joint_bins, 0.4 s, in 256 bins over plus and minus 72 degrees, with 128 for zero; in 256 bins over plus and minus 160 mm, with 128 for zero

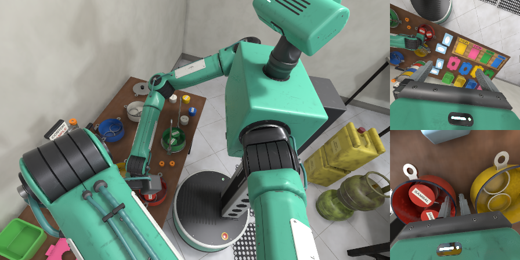R joints 61 -2 -106 75 -116 69 10, 464 128 792, 0 1 -100, 97 -25 0, 21. L joints 152 73 -129 119 113 -101 42, 427 404 1313, 1 1 -100, 0 100 1, 110. Torso joints 775. Base. Camera 303 505 1747, -7 -62 -78, -99 -6 13

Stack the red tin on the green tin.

128 128 128 128 128 128 128 23 128 128 128 128 128 128 128 255 128 128 128 128
